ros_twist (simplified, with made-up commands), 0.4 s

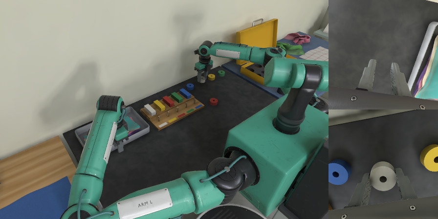R 736 -333 892, 0 0 -100, 0 -100 0, 42. L 459 399 1015, 1 0 -100, 100 -1 1, 26. Base. Camera -149 629 1748, 60 -45 -65, -60 -80 0

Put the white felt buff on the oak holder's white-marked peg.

right_twist: {linear: {x: -0.020, y: 0.070, z: 0.097}, angular: {x: 0.00, y: 0.00, z: 0.18}}
right_gripper: {position: 0.039}
left_twist: {linear: {x: 0.000, y: 0.000, z: 0.000}, angular: {x: 0.00, y: 0.00, z: 0.00}}
left_gripper: {position: 0.026}
cmd_vel: {linear: {x: 0.000, y: 0.000}, angular: {z: 0.000}}
